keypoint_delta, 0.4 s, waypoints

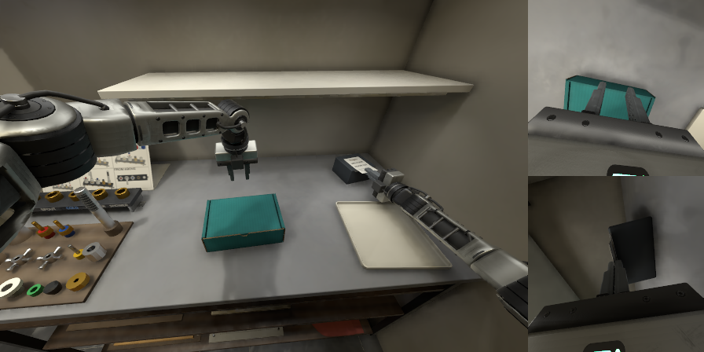R 412 414 557, -20 10 98, 2 100 -10, 0. L -77 345 442, -3 98 20, 99 0 14, 36. Base. Head -8 38. Camera 1292, 0 62 79, 100 0 0

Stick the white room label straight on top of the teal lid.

R510456445501506499501497499 L500500500 B500500500
